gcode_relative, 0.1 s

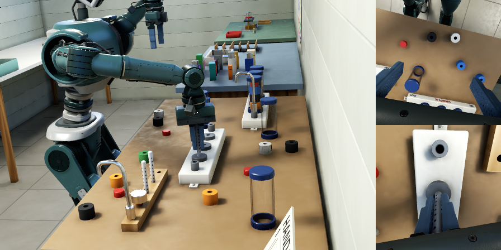R 487 -376 81, 2 0 -100, -97 -26 -2, 11. L 265 111 318, 0 0 -100, 0 100 0, 110. Base. Camera 753 -1750 588, -20 93 -30, 98 18 -8

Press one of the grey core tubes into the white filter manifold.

T1 G91 G1 X-0.1 Y0.3 Z-1.0 A0.0 B0.0 C0.0 S0.0
